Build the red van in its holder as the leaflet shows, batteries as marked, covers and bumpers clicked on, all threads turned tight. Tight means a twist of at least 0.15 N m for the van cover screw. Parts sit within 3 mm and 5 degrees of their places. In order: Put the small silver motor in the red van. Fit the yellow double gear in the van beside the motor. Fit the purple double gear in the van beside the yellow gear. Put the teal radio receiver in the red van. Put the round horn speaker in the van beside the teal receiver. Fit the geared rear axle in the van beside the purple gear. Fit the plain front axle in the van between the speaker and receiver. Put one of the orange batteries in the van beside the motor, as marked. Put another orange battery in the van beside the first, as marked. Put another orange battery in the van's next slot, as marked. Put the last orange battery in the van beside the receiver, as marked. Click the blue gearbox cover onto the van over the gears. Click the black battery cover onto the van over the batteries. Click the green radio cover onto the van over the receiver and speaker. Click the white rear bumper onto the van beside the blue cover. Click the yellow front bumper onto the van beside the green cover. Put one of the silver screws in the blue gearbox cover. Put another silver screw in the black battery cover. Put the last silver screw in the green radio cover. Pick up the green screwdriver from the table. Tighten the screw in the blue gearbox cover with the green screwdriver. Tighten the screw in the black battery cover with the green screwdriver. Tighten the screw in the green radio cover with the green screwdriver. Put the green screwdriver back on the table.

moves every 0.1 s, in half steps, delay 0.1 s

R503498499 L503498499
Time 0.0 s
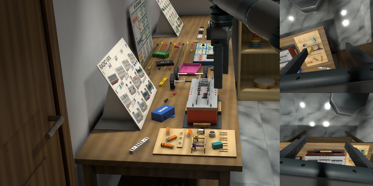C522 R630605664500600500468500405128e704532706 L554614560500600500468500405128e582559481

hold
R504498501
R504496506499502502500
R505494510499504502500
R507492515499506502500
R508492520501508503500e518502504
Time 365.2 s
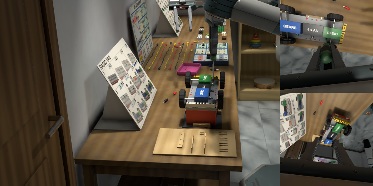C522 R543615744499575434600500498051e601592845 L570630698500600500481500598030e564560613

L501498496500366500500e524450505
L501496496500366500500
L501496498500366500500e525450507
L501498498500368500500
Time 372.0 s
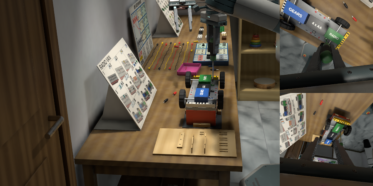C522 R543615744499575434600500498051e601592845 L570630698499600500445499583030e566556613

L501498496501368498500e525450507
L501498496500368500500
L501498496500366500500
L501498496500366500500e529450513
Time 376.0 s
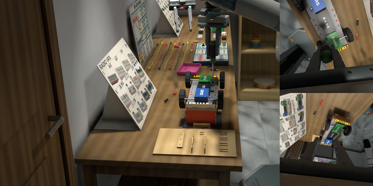C522 R543615744499575434600500498051e601592845 L570633698499600500418500557030e566555614

L505506498500638500500
L503506497501638498500e481550495
L505506498501638498500
L503506497501638498500
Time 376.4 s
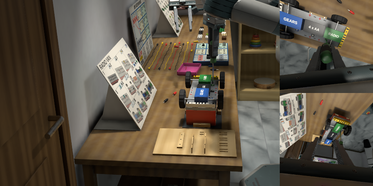C522 R543615744499575434600500498051e601592845 L570633698499600500485500599030e563563614

L505506498501638498500e482554497
L503506497501636498500
L504506495501630498500
L504506495501592498500
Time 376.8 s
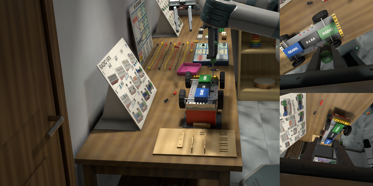C522 R543615744499575434600500498051e601592845 L570633698499600500561501580030e561570614

L505506498501550498500
hold
hold
hold
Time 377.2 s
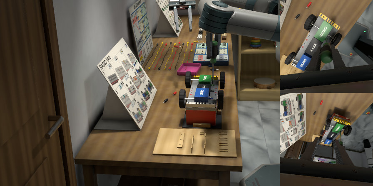C522 R543615744499575434600500498051e601592845 L570633698499600500587501550030e559574614

L503496497501496498500
L503486497501492498500
L503482497501492498500
L505478498501488498500e506482502
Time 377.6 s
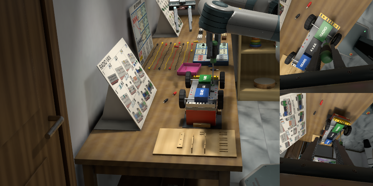C522 R543615744499575434600500498051e601592845 L570633698499600500586501551030e559574614

L505486498500454500500e507476498
L503492499500412500500e511466498
L500496500500382500500e513460499
L500498500500370500500
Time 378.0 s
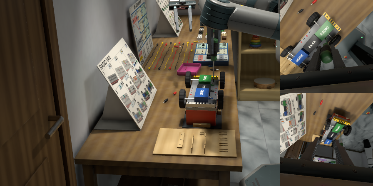C522 R543615744499575434600500498051e601592845 L571631698500600500571500570030e561570614

L500498500502368501500
L501498498502368501500e517458500
L501498498502368501500
L501496498501366498500e519454501
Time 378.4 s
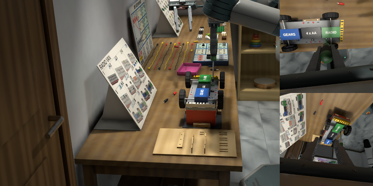C522 R543615744499575434600500498051e601592845 L570631698499600500501500600030e563562613

L501498498501366498500
L499498497500366500500e522454504
L501498496500368500500
L501498496500368500500e526450505
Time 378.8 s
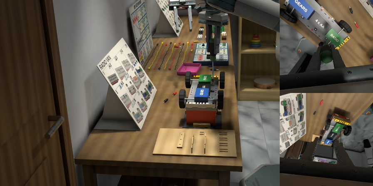C522 R543615744499575434600500498051e601592845 L570631698500600500429500571030e567554613

L501498496500368500500
L501498496500366500500e528448510
L501498496502366501500
L501496496502366501500e532448512
